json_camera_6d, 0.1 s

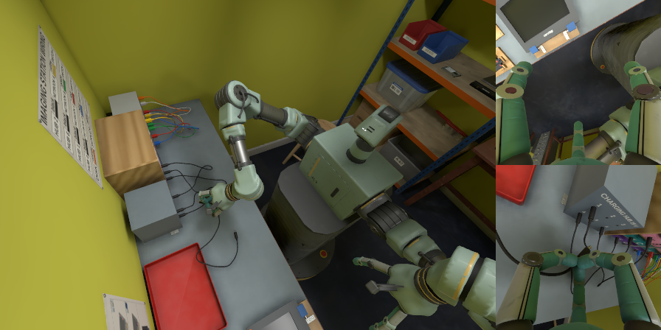R -157 142 846, -68 33 65, -23 -94 24, 1, tips 0 -9 133, 5 3 130, -8 6 133. L 321 308 540, -9 56 82, -49 -74 45, 142, tips 0 82 147, 71 -41 147, -71 -41 147. Base. Camera 1714, 9 -56 -82
{"right": {"position": [-0.157, 0.142, 0.846], "rotation": [-0.695, -0.017, -0.719, -0.226, -0.944, 0.241], "gripper": 0.001, "thumb": [0.000, -0.009, 0.133], "index": [0.005, 0.003, 0.130], "middle": [-0.008, 0.006, 0.133]}, "left": {"position": [0.321, 0.308, 0.540], "rotation": [-0.867, 0.364, -0.342, -0.491, -0.743, 0.455], "gripper": 0.142, "thumb": [0.000, 0.082, 0.147], "index": [0.071, -0.041, 0.147], "middle": [-0.071, -0.041, 0.147]}, "base": [0.000, 0.000, 0.000]}

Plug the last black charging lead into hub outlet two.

{"right": {"position": [-0.176, 0.124, 0.857], "rotation": [-0.588, 0.103, -0.802, -0.404, -0.896, 0.181], "gripper": 0.000, "thumb": [0.000, -0.004, 0.129], "index": [0.003, 0.002, 0.129], "middle": [-0.002, 0.001, 0.128]}, "left": {"position": [0.321, 0.307, 0.540], "rotation": [-0.866, 0.364, -0.342, -0.491, -0.743, 0.455], "gripper": 0.142, "thumb": [0.000, 0.082, 0.147], "index": [0.071, -0.041, 0.147], "middle": [-0.071, -0.041, 0.147]}, "base": [0.000, 0.000, 0.000]}
